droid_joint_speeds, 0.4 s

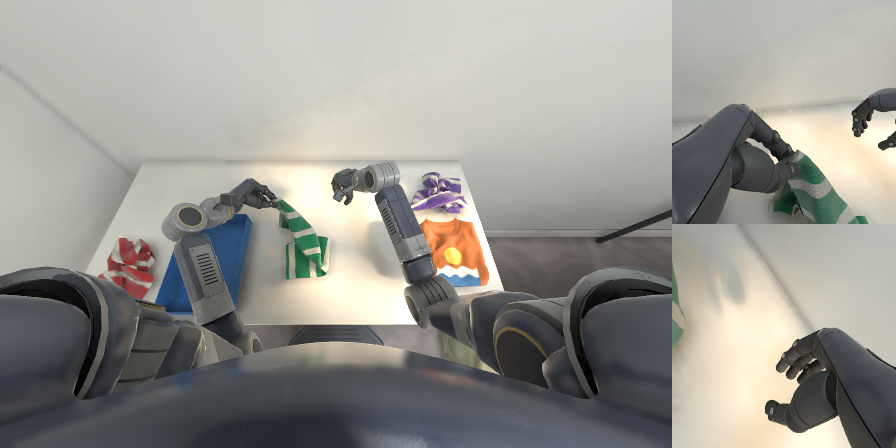R joints -5 22 -14 82 17 -66 -13, 533 -21 123, -1 7 -100, 84 54 3, 35, tips 15 22 125, 21 72 126, 4 71 125, -13 71 122, -28 74 109. L joints 78 -1 -54 110 45 -74 -6, 460 182 204, 16 -62 -77, -99 -10 -12, 0, tips 17 -38 125, 21 -51 126, 9 -53 127, -13 -47 122, -27 -49 110. Torso joints 704. Base. Head 0 62. Camera 97 0 746, 47 0 -88, 0 -100 0

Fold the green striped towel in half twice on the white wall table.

[-0.05, -0.18, 0.06, 0.15, -0.30, 0.21, 0.48, 0.64, 0.000, 0.000, 0.000, 0.000, 0.000, 0.000, 0.000, 0.000, 0.000, 0.000, 0.000, 0.000, 0.000, 0.000, 0.000, -0.19, 0.30, -0.12, 0.07, -0.12, 0.19, 0.41, 0.99, 0.000, 0.000, 0.000, 0.000, 0.000, 0.000, 0.000, 0.000, 0.000, 0.000, 0.000, 0.000, 0.000, 0.000, 0.000, 0.000, 0.000, 0.000, 0.000, 0.00, 0.00]
